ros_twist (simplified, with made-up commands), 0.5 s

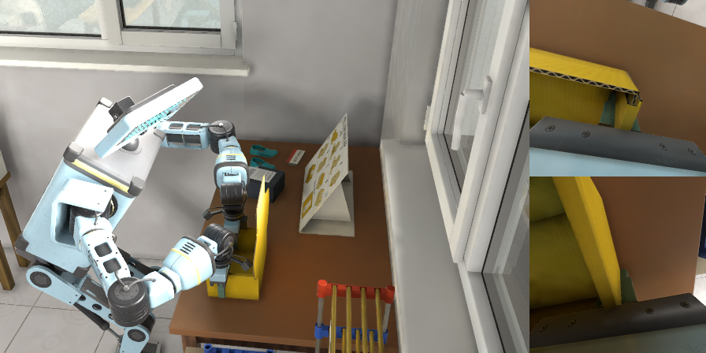R 464 -291 21, 0 0 -100, -5 -100 0, 11. L 478 -72 22, 0 0 -100, 4 100 0, 10. Base. Camera 670 -1514 1253, -5 83 -55, 100 6 -1

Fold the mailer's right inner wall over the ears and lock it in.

right_twist: {linear: {x: -0.001, y: -0.011, z: -0.001}, angular: {x: -0.13, y: 0.01, z: 0.00}}
right_gripper: {position: 0.009}
left_twist: {linear: {x: 0.000, y: -0.004, z: 0.000}, angular: {x: 0.00, y: 0.00, z: 0.00}}
left_gripper: {position: 0.009}
cmd_vel: {linear: {x: 0.000, y: 0.000}, angular: {z: 0.000}}
